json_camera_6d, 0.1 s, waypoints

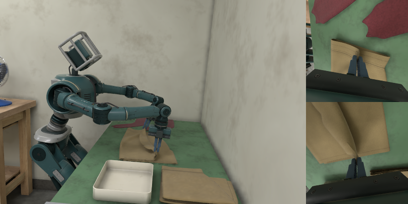R 18 243 1252, -16 97 20, 99 17 -1, 5. L -56 175 1682, -44 88 19, 90 44 4, 5. Base. Camera 551, 7 -98 -20
{"right": {"position": [0.018, 0.243, 1.252], "rotation": [0.042, -0.194, 0.980, 0.986, 0.167, -0.009], "gripper": 0.005}, "left": {"position": [-0.056, 0.175, 1.682], "rotation": [0.046, -0.186, 0.982, 0.897, 0.440, 0.042], "gripper": 0.005}, "base": [0.000, 0.000, 0.000]}

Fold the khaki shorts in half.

{"right": {"position": [0.038, 0.262, 1.256], "rotation": [0.042, -0.194, 0.980, 0.991, 0.135, -0.015], "gripper": 0.003}, "left": {"position": [-0.045, 0.185, 1.683], "rotation": [0.047, -0.189, 0.981, 0.894, 0.446, 0.043], "gripper": 0.003}, "base": [-0.001, 0.000, 0.000]}
